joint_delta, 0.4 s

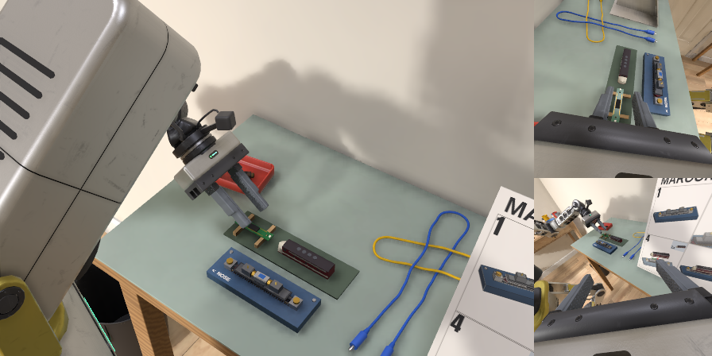R joints -9 48 50 127 -60 91 -34, 308 -289 199, 40 82 -41, 90 -44 0, 110. L joints 13 56 -9 115 -81 71 -46, 413 203 54, 24 -75 -61, -95 -30 0, 34. Torso joints 305. Base. Camera 71 -372 759, 40 61 -69, 82 -57 -3

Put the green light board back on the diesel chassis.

L486497501491498493483497 B500500500
